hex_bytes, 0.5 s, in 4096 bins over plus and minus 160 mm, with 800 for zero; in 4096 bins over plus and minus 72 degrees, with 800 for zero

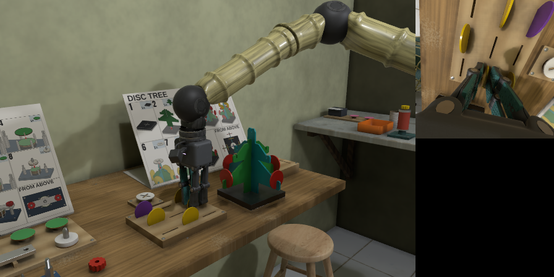R -39 365 824, 0 100 -1, -67 1 74, 17. Camera 411, 0 25 97, 100 2 0

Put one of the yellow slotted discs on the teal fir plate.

7FE805715800800800FFF
